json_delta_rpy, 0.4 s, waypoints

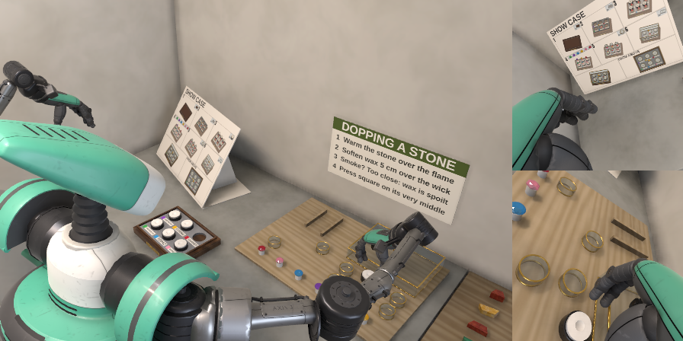R 612 -363 66, 0 1 -100, 39 92 1, 48, tips 15 15 124, 24 78 125, 6 78 125, -10 40 66, -21 39 59. L 331 462 325, 0 0 -100, -100 0 0, 96, tips 15 12 123, 21 -106 124, 4 -106 125, -13 -107 122, -28 -104 102. Base. Camera -309 -637 932, 69 49 -53, 59 -81 1

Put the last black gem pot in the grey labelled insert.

{"right": {"position": {"x": -0.9, "y": 0.7, "z": -12.7}, "rotation": {"roll": -0.1, "pitch": -0.1, "yaw": 0.0}, "grip": 0.49, "thumb": {"thumb_x": 0.0, "thumb_y": 1.4, "thumb_z": 0.0}, "index": {"index_x": 0.0, "index_y": -1.4, "index_z": 0.0}, "middle": {"middle_x": 0.0, "middle_y": -1.5, "middle_z": 0.0}, "ring": {"ring_x": 0.0, "ring_y": 0.1, "ring_z": 0.0}, "little": {"little_x": 0.2, "little_y": -0.1, "little_z": 0.0}}, "left": {"position": {"x": -0.1, "y": 0.3, "z": -0.1}}, "base": {"forward": 0.0, "left": -0.1, "turn_left": 0.0}}
